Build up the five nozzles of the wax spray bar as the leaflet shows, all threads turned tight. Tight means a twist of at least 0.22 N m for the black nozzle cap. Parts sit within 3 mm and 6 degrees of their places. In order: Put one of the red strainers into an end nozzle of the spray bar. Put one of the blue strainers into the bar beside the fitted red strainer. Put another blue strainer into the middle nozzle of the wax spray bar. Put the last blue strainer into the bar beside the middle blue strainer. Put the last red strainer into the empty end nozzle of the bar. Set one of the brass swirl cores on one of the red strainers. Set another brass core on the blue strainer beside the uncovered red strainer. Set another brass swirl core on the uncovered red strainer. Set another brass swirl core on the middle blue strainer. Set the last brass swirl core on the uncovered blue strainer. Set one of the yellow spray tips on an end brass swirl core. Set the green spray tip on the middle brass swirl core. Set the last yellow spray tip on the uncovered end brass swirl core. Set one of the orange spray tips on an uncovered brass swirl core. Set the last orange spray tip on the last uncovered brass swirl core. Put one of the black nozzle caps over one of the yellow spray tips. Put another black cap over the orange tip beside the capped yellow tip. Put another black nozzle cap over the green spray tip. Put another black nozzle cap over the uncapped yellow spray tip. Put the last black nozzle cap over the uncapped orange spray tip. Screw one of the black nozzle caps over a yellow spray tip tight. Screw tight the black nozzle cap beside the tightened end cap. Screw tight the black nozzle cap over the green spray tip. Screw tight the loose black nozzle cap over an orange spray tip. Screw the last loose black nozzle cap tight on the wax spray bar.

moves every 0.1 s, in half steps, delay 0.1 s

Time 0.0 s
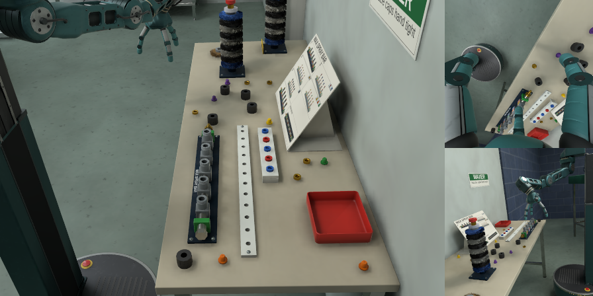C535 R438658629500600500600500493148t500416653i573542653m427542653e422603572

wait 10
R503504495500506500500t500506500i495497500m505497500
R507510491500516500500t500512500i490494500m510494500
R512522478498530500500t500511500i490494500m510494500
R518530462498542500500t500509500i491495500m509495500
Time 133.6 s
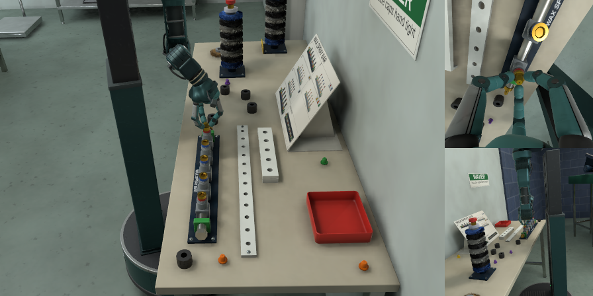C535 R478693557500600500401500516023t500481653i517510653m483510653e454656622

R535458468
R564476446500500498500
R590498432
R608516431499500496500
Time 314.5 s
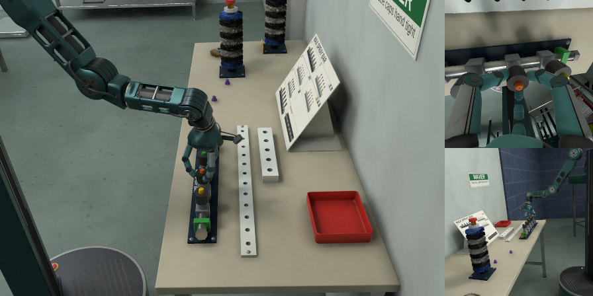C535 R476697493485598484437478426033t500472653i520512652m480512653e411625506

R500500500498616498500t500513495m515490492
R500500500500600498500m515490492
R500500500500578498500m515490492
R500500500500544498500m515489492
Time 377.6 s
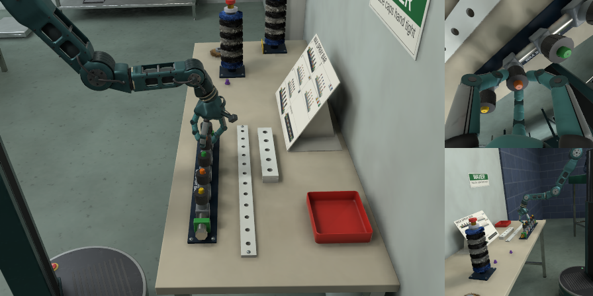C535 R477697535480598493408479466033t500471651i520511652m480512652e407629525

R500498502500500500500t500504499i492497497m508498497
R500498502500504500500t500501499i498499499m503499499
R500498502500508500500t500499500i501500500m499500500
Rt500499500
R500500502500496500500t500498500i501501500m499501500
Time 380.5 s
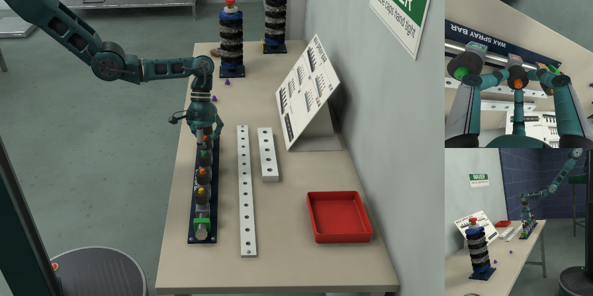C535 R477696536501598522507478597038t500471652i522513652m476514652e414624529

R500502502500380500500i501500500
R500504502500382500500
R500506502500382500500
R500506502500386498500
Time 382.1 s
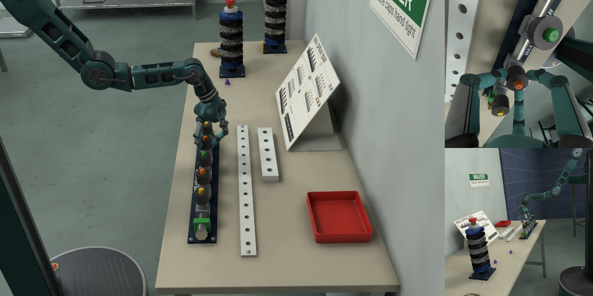C535 R477697535479598501402479507037t500468652i521512653m478512653e407628526

R500500500500522500500t500512496i484491492m515491493
R500500500500546500500
R500498498500578500500t500510497
R500498498500602500500i486492493
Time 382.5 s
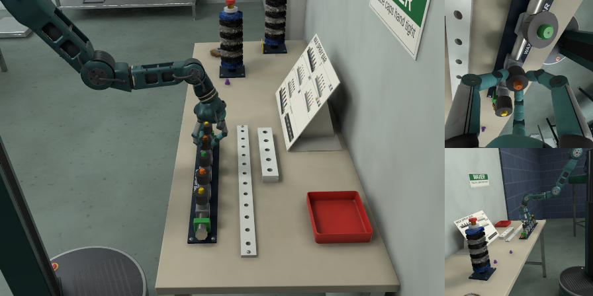C535 R477697535479598505405479521033t500471652i519511652m480512652e407628526

R500500498500614500500
R499500496500618500500
R497500496500618500500
R497498496500618502500
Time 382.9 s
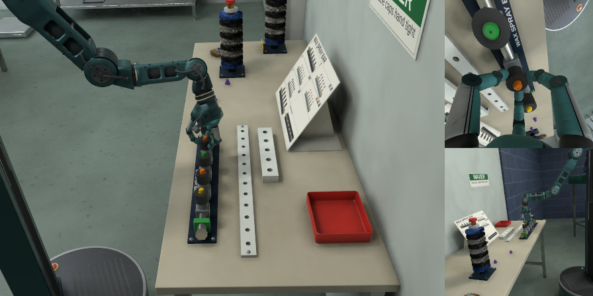C535 R477697536489598518446479581033t500471652i519511652m479512652e410627528

R497500496500618502500
R495500497500620502500
R495498497500618502500
R495500497500618502500
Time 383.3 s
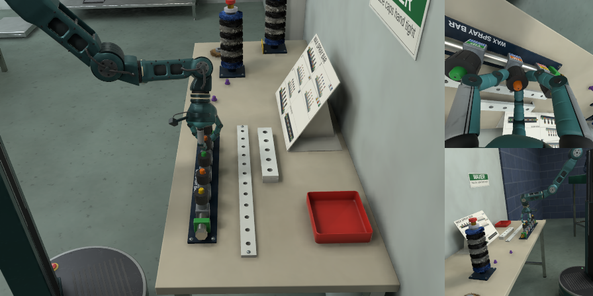C535 R478697536506598520524479595033t500471652i519511652m479512652e414623529

R493500497502618502500
R493498497502618502500
R494500499502618502500i486493493m515491492
R494500499502620502500
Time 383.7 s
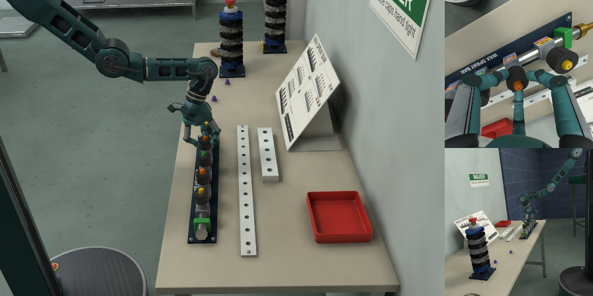C535 R478697536520598509586478547033t500471652i519511652m479512652e418620528

R492500499502620502500
R492500501502620502500i485492493
R494500501502618502500
R494500501504618499500
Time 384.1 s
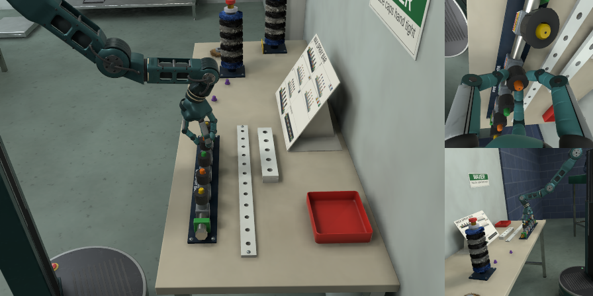C535 R478697535520598492592478468033t500471652i520511652m480512652e419620526

R494500503504620499500
R494500503502620500500i485493493m515492493
R496500503502620500500i485493493m515492493
R496500503502620498500i485493493m515492493
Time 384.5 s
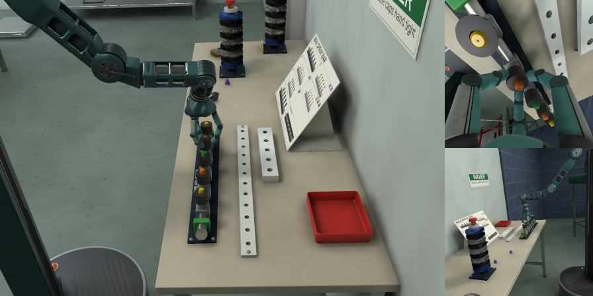C535 R478697535508598480538478410033t500471652i520511652m480512652e416623525

R496500503502620498500i485493493m515493493
R498500502500618498500t500510496i485493493m515493493
R498500502500618500500i485493493m515493493
R498500502502616498500i485493493m515493493
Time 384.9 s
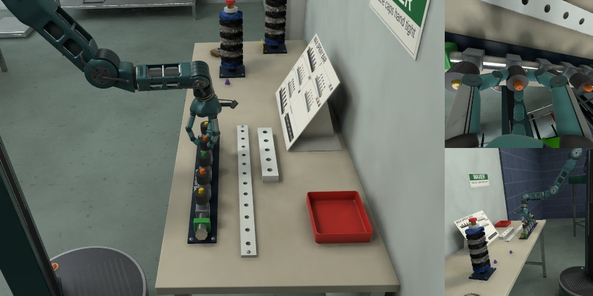C535 R477697535490598480459478412033t500471652i520511652m480512652e411627524

R500500502502600498500i485493493m515493493
R500500502500578498500i486493493m515493493
R500498502500546498500i486493493m515493493
Ri486493493m515493493
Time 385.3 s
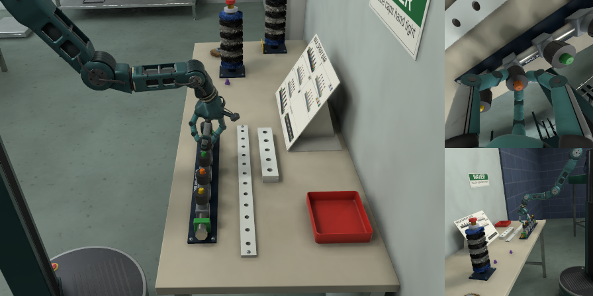C535 R477697535480598491411478459033t500471652i519511652m480512652e408628525

Ri486493493m515493493
Ri486493493m515493493
Rt500508497i489495495m511495495
R500498502500504500500t500503499i496498498m504498498
R500500502500508500500t500499500i501500500m499500500
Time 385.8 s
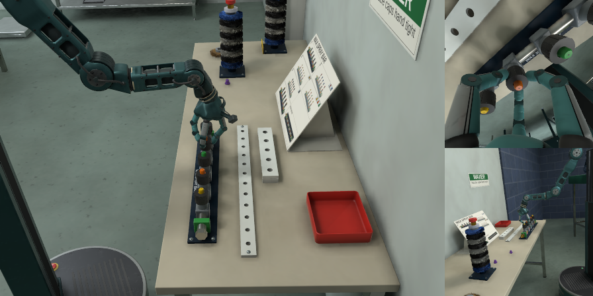C535 R477697535480598493408479466033t500470652i519511652m480512652e407629525

Rt500499500
R500500502500498500500t500498500i501501500m499501500
R500498502500476500500t500498500i501501500m499501500
R500498502500452500500t500498500
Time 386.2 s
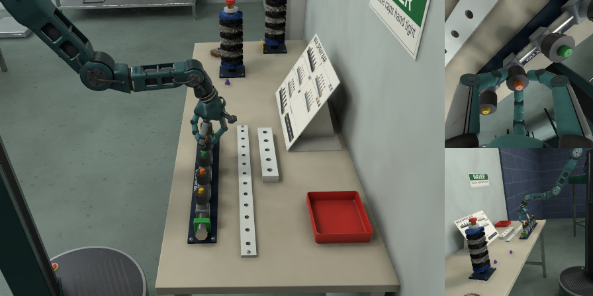C535 R477697535480598493407479469038t500469652i522512653m478513652e407629525

R500498500500422500500t500501500i500500499
R498496500498398502500t500502500
R498494500500384500500t500504500
R498494502500382500500
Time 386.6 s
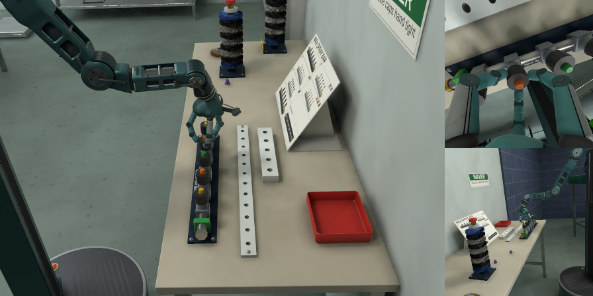C535 R477697535485598484434478428039t500468652i523513652m477513652e409628525

R498498502500382500500
R498498500500380502500
R498500500500380502500i498499500
R498502500500380500500
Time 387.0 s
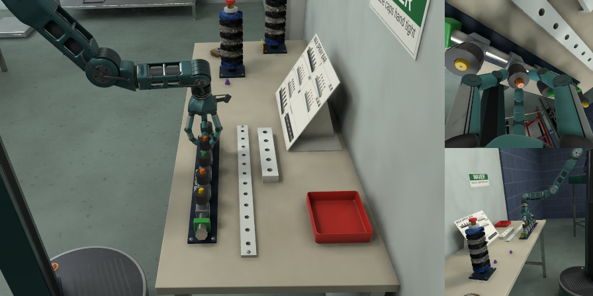C535 R477696535502598478509478403039t500471652i524514652m477513652e413625524

R498504500500380500500i497498500
R498504498500382502500i497498499
R498504498500380502500i497498499
R498504498500380502500
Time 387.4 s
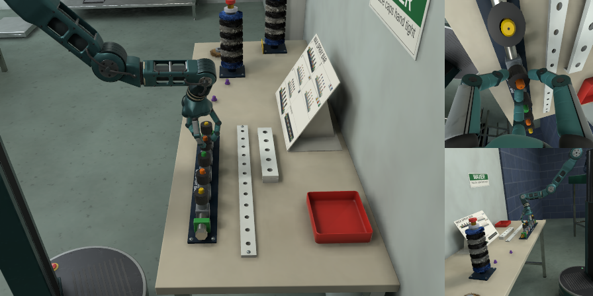C535 R477697535518598487579478443038t500471652i524514653m477513652e417622525

R498502498500380500500i496498499
R500500498500382500500i496498498
R500498500500382500500
R500496500498380500500i496498498
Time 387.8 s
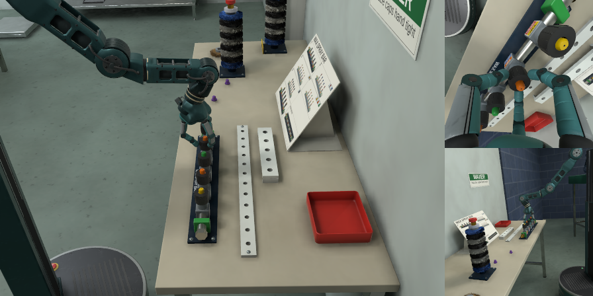C535 R477697535521598505595478521038t500471652i523513653m477513652e419620527

R500496498500380498500
R502494500500380498500
R502494500500380498500i497498499
R504496501500380498500m502499499
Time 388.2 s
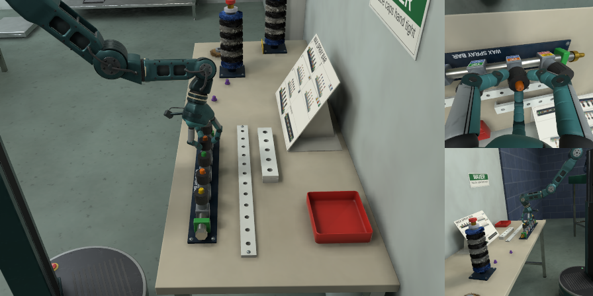C535 R477697535510598519548478585038t500471652i522512652m476514653e416622529

R504500499500380498500
R504500501500380498500
R502500502500380498500i499499500m502499499
R502502502500380498500m502499499
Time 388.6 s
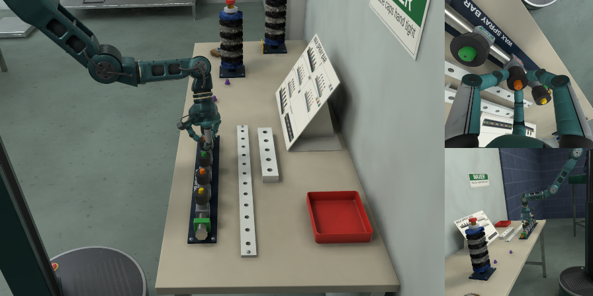C535 R477696535492598520468478592037t500471652i521512651m476514652e412625528

R502504502502380498500i500500501m502499499
R502506502502384500500i501500500m502499499
R500506502500400500500
R500504502500422498500t500501499
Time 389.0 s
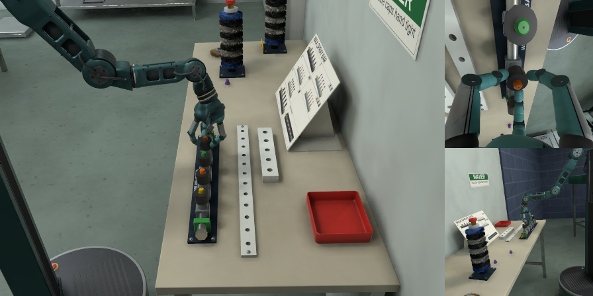C535 R477697535480598509410478538037t500470652i521512652m477513651e408628527

R500502502500454498500
R500500500i501500500m499500501
hold
hold
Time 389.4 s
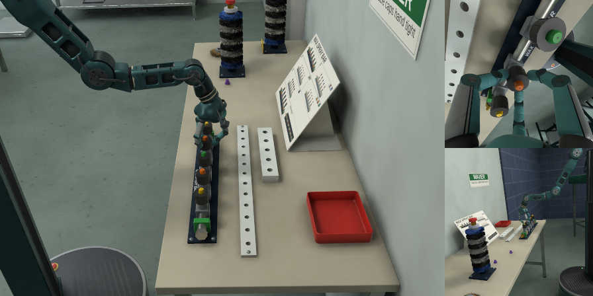C535 R477697536479598500402479503037t500470651i522513652m478513651e407629526

R500500500500504500500t500498501i497498501m503498501
R500500500500508500500
Rt500498501i496498500m504498500
Rt500503499i495497497m505497497
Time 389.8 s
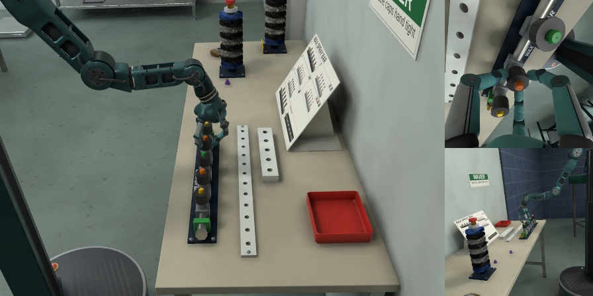C535 R477697535479598501402479505037t500469652i521512653m478513653e407629526

Rt500510497i487493493m513493493
R502500500500504500500t500516494i480489489m520488489
R502498498500518500500t500516494i479488488m521488488
R500498498500536500500
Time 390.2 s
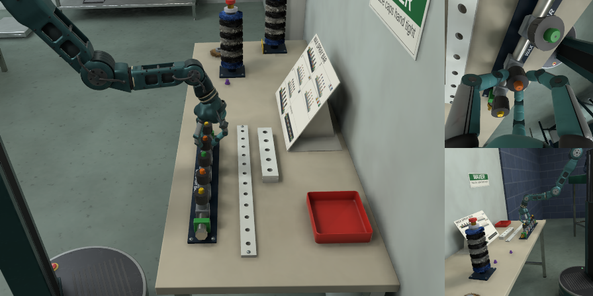C535 R477697535479598501402479507033t500472651i520511652m480512652e407629526

R500498498500560500500t500514495
R500498498500578500500i480489489
R499498496500588500500
R499498496500592502500
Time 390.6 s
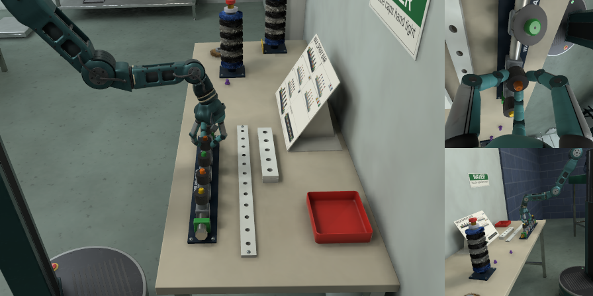C535 R477697536481598509412479543032t500472651i519511652m480512652e408628527

R499498496500592502500
R497498496500588500500
R497498496500576500500
R497498496500562502500
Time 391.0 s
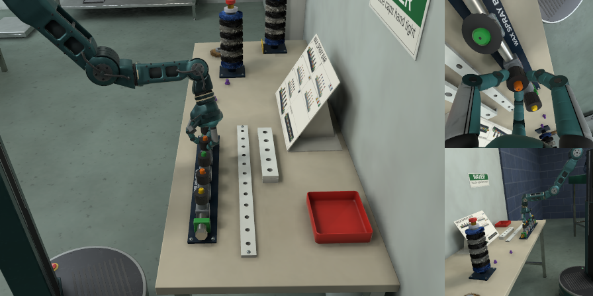C535 R477697536491598519455479587032t500472651i519511652m480512652e410626528

R497498494500550502500
R497498494500544502500
R497498494500540502500
R497498494500540502500
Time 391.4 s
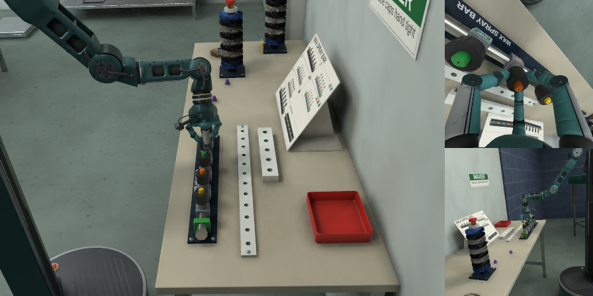C535 R478698536499598521491479597032t500472651i519511652m480512652e413625529

R497498494500540502500i479490489m521489489
R497498494500540500500i479490489m521489489
R495498495500538500500i479490489m521489489
R495498495500538502500i479490489m521489489
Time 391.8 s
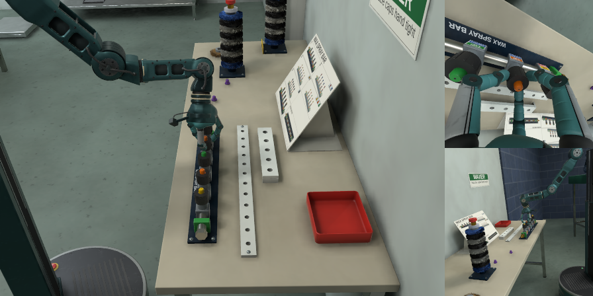C535 R478698536504598520518479596032t500472651i519511652m480512652e415623529

R495498495502540502500i479490489m522489489
R495498495502540502500i479490489m522489489
R495498495500540500500i479490489m522489489
R495498495500540502500i479490488m522490488
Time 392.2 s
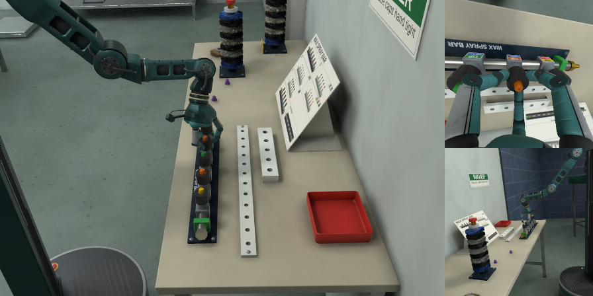C535 R478698536510598519544479587032t500472651i520511652m480512652e416622529

R493498497502540502500i478490488m522490488
R493498495502540502500i478490488m522490488
R493498495500540500500i478491488m522490488
R493498497500540500500i478491488m522490488
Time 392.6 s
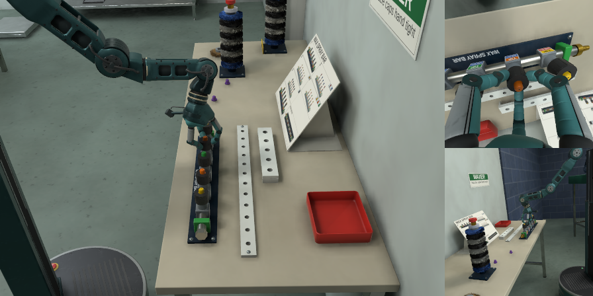C535 R478698536515598515566479572032t500472651i520511652m480512652e418621529

R493498497502540502500i478491488m522490488
R493498497502538502500i478491488m522490488
R493498497502538502500i478491488m522490488
R493498497500540502500i478491488m522491488
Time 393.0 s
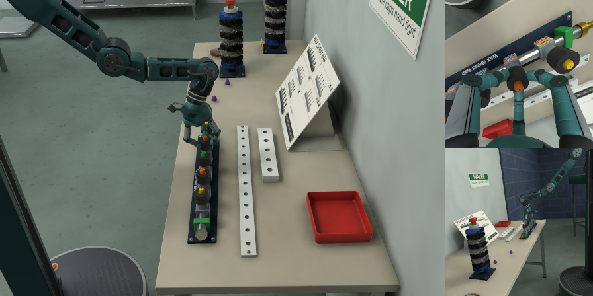C535 R478698536518598511583479551032t500472651i520511652m480512652e419620528

R493498497500540500500i478491488m522491488
R491498497502538500500i478491488m522491488
R491498497502530500500i478491488m522491488
R493498497502520502500i478491488m522491488
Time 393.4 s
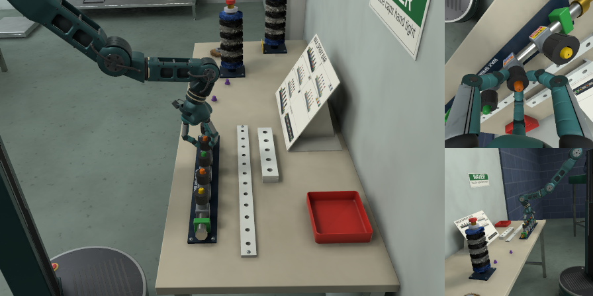C535 R478698536521598505594478527032t500472651i520511652m480512652e419620528

R493498497500514502500i478491488m522491488
R491498497502514502500i478491488m522491488
R492498499502514500500i477491488m522491488
R492498499502514500500i477492488m522492488
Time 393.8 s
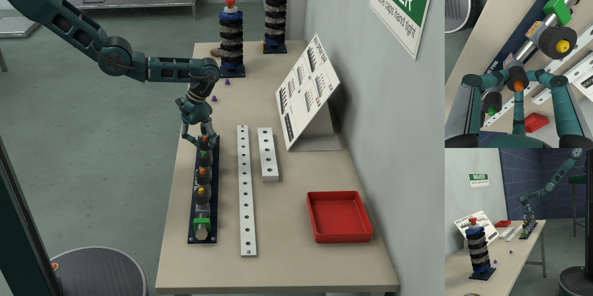C535 R478698536521598503597479515032t500472651i520511652m480512652e420619527

R492498499500522500500i477492488m522492488
R492498499500532502500i477492488m522492488
R492498499500538502500i477492488m522492488
R492498499502540500500i477492488m522492488
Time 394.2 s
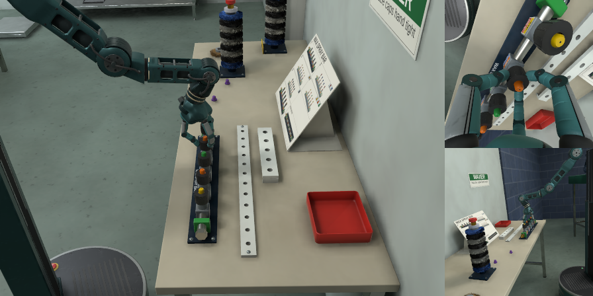C535 R478698535521598499598479499032t500472651i520511652m480512652e420619527

R492498499502540500500i477492488m522492488
R492498499502538500500i477492488m522492488
R492498499502526500500i477492488m523492488
Ri477492488m523492489
